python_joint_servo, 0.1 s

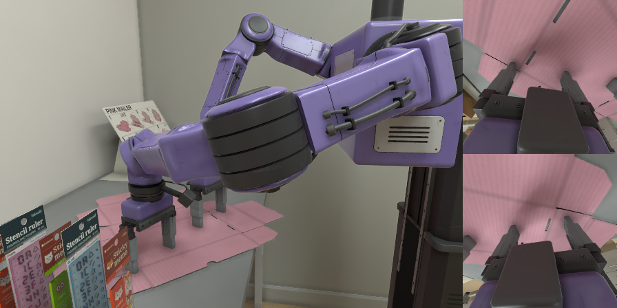R joints 117 -4 36 97 -42 -43 104, 432 -11 15, -1 0 -100, -40 -92 0, 94. L joints 72 44 89 94 -77 -93 57, 512 188 15, 1 0 -100, -39 -92 0, 94. Torso joints 756. Base. Camera 267 735 358, 14 -96 -23, -99 -14 -1
right.servo_j([2.036, -0.078, 0.622, 1.696, -0.739, -0.754, 1.809])
right.gripper.move(0.094)
left.servo_j([1.254, 0.766, 1.561, 1.644, -1.341, -1.617, 0.987])
left.gripper.move(0.094)
torso.move(0.756)
base.move(0.000, 0.000, 0.000)

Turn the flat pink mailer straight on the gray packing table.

right.servo_j([1.981, 0.024, 0.637, 1.661, -0.801, -0.817, 1.567])
left.servo_j([1.268, 0.790, 1.516, 1.744, -1.356, -1.611, 1.279])
torso.move(0.755)
